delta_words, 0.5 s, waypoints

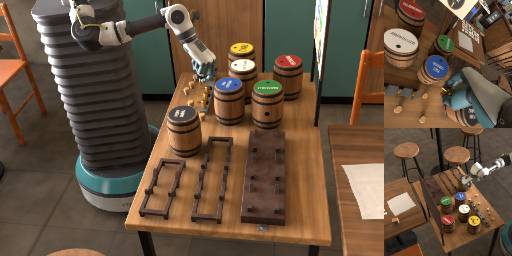R -35 724 1237, -19 98 3, 86 18 -48, 9, tips 15 33 124, 23 57 125, 6 58 125, -10 43 56, -22 42 51. Base. Camera 918, -6 60 79, 100 10 0

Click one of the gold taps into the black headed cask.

R left 18 up 21 near 75 tipnear 4 cw 35 tipright 3 close 9t500511497i499495498m500494497r500500500l501500500
